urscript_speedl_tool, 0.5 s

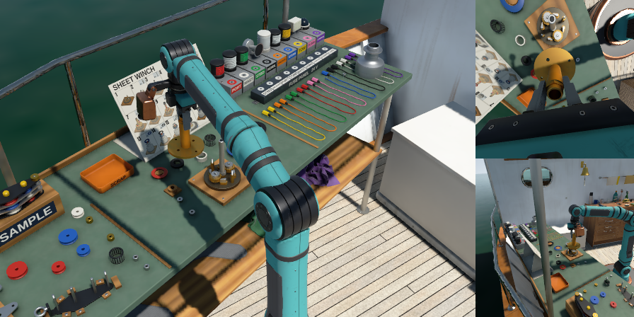R -166 887 1235, 0 100 0, 47 0 -88, 32. Base. Camera 1168, 0 64 77, 100 0 0

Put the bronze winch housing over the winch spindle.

speedl(in_tool([0.182, 0.032, -0.017, 0.00, 0.00, 0.01]), a=5)
rq_move(205)
set_base([0.000, 0.000, 0.000])
